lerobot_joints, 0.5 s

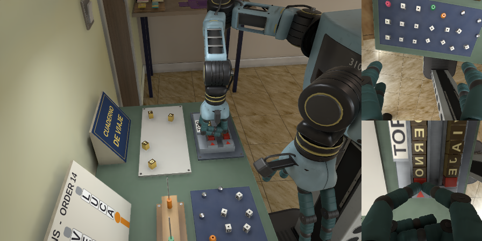R joints 97 45 -108 121 -92 77 83, 384 -130 938, -1 0 -100, -99 14 1, 0, tips 18 -7 131, 19 7 131, -19 -19 81, -19 12 105. L joints 127 69 -109 128 -70 94 -32, 361 241 1091, 0 0 -100, 0 -100 0, 112, tips 19 66 131, 19 -66 131, -19 -66 131, -19 66 131. Torso joints 724. Base. Camera 607 480 1504, -15 -77 -62, -98 21 -3
{"right_j1.pos": 97.2, "right_j2.pos": 44.9, "right_j3.pos": -107.7, "right_j4.pos": 121.2, "right_j5.pos": -91.7, "right_j6.pos": 76.6, "right_j7.pos": 83.4, "right_grip.pos": 0, "right_thumb_x.pos": 18.5, "right_thumb_y.pos": -7.5, "right_thumb_z.pos": 130.8, "right_index_x.pos": 18.6, "right_index_y.pos": 7.2, "right_index_z.pos": 130.5, "right_middle_x.pos": -18.6, "right_middle_y.pos": -19.2, "right_middle_z.pos": 81.1, "right_ring_x.pos": -18.6, "right_ring_y.pos": 11.7, "right_ring_z.pos": 105.2, "left_j1.pos": 126.9, "left_j2.pos": 69.1, "left_j3.pos": -109.0, "left_j4.pos": 128.3, "left_j5.pos": -70.4, "left_j6.pos": 94.5, "left_j7.pos": -32.1, "left_grip.pos": 100, "left_thumb_x.pos": 18.6, "left_thumb_y.pos": 66.1, "left_thumb_z.pos": 131.0, "left_index_x.pos": 18.6, "left_index_y.pos": -66.1, "left_index_z.pos": 131.1, "left_middle_x.pos": -18.6, "left_middle_y.pos": -66.1, "left_middle_z.pos": 131.1, "left_ring_x.pos": -18.6, "left_ring_y.pos": 66.1, "left_ring_z.pos": 131.0, "t1.pos": 724.4, "forward.pos": 0.0, "left.pos": 0.0, "turn_left.pos": 0.0}

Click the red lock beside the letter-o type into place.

{"right_j1.pos": 95.3, "right_j2.pos": 44.5, "right_j3.pos": -109.1, "right_j4.pos": 119.6, "right_j5.pos": -94.2, "right_j6.pos": 74.7, "right_j7.pos": 82.8, "right_grip.pos": 0, "right_thumb_x.pos": 18.5, "right_thumb_y.pos": -6.8, "right_thumb_z.pos": 130.6, "right_index_x.pos": 18.6, "right_index_y.pos": 6.0, "right_index_z.pos": 130.2, "right_middle_x.pos": -18.6, "right_middle_y.pos": -21.6, "right_middle_z.pos": 84.7, "right_ring_x.pos": -18.6, "right_ring_y.pos": 19.7, "right_ring_z.pos": 95.3, "left_j1.pos": 126.7, "left_j2.pos": 68.7, "left_j3.pos": -109.0, "left_j4.pos": 127.8, "left_j5.pos": -70.3, "left_j6.pos": 94.4, "left_j7.pos": -32.2, "left_grip.pos": 100, "left_thumb_x.pos": 18.6, "left_thumb_y.pos": 66.1, "left_thumb_z.pos": 131.0, "left_index_x.pos": 18.6, "left_index_y.pos": -66.1, "left_index_z.pos": 131.1, "left_middle_x.pos": -18.6, "left_middle_y.pos": -66.1, "left_middle_z.pos": 131.0, "left_ring_x.pos": -18.6, "left_ring_y.pos": 66.1, "left_ring_z.pos": 131.0, "t1.pos": 723.6, "forward.pos": 0.0, "left.pos": 0.0, "turn_left.pos": 0.0}
